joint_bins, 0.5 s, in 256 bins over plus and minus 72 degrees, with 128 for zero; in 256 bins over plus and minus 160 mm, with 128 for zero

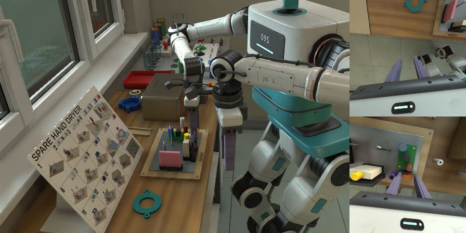R joints 75 39 -91 122 -106 87 -69, 349 -130 42, 0 -1 -100, -47 -89 0, 44. L joints 113 60 -104 116 103 -91 39, 399 271 198, 0 0 -100, -26 -97 0, 40. Torso joints 313. Base. Camera 712 955 764, -22 -84 -50, -95 30 -8

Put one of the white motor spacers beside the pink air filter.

135 134 136 133 140 135 140 95 128 128 128 128 128 128 128 80 128 128 128 128
